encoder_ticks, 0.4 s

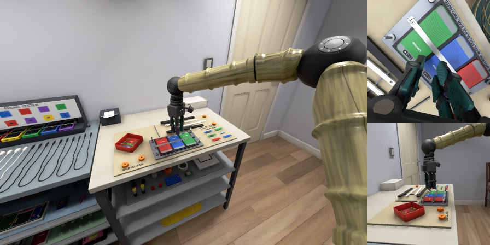R joints 128 20 56 93 -54 -72 2, 760 -1 81, 0 0 -100, -81 58 0, 24. Torso joints 401. Camera 141 -5 475, 87 -4 -50, -5 -100 0
3500,2276,2682,3104,1435,1226,2066,24,401

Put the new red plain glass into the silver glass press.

3575,2310,2572,3149,1483,1275,2468,24,400
